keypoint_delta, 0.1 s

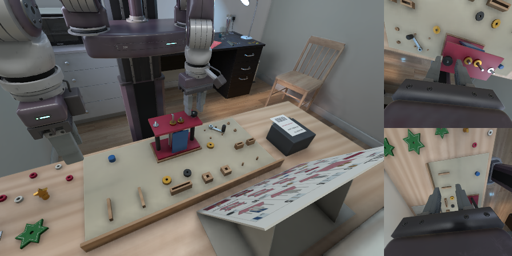R -215 262 232, 0 100 0, -46 0 89, 37. L 24 332 486, 0 100 -1, -86 -1 -51, 35. Base. Camera 497, 3 65 76, 100 -5 0

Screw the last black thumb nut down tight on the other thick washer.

R500500500 L499470496506500492496499506
